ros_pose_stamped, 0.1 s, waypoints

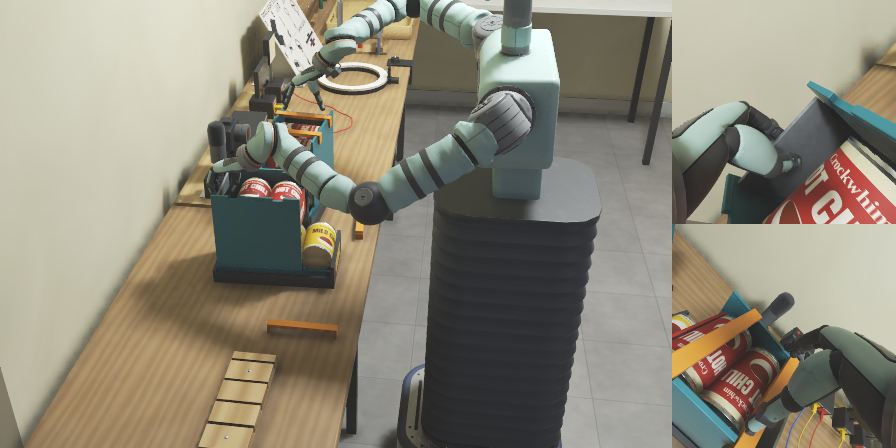R 528 -206 271, 0 0 -100, 100 0 0, 81, tips 13 -10 103, 18 89 104, 3 90 105. L 656 152 199, 18 1 -98, -98 1 -18, 4, tips 13 -30 104, 17 -48 106, 3 -47 105. Base. Camera 130 1790 1177, 13 -84 -53, -99 -15 -1
right_pose: {position: {x: 0.5278, y: -0.2057, z: 0.2714}, orientation: {x: -0.707, y: -0.707, z: 0.001, w: 0.001}}
right_gripper: {position: 0.0806}
right_thumb: {thumb_x: 0.0126, thumb_y: -0.0103, thumb_z: 0.1033}
right_index: {index_x: 0.0178, index_y: 0.0890, index_z: 0.1043}
right_middle: {middle_x: 0.0034, middle_y: 0.0896, middle_z: 0.1053}
left_pose: {position: {x: 0.6564, y: 0.1516, z: 0.1991}, orientation: {x: -0.702, y: 0.706, z: -0.063, w: 0.067}}
left_gripper: {position: 0.0044}
left_thumb: {thumb_x: 0.0128, thumb_y: -0.0304, thumb_z: 0.1042}
left_index: {index_x: 0.0174, index_y: -0.0477, index_z: 0.1059}
left_middle: {middle_x: 0.0026, middle_y: -0.0472, middle_z: 0.1054}
base: {forward: 0.0000, left: 0.0000, turn_left: 0.000}

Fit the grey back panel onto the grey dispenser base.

right_pose: {position: {x: 0.5277, y: -0.2060, z: 0.2714}, orientation: {x: -0.707, y: -0.707, z: 0.000, w: 0.001}}
left_pose: {position: {x: 0.6562, y: 0.1514, z: 0.1993}, orientation: {x: -0.701, y: 0.707, z: -0.060, w: 0.071}}
left_gripper: {position: 0.0143}
left_thumb: {thumb_x: 0.0128, thumb_y: -0.0233, thumb_z: 0.1042}
left_index: {index_x: 0.0174, index_y: -0.0551, index_z: 0.1054}
left_middle: {middle_x: 0.0025, middle_y: -0.0541, middle_z: 0.1053}
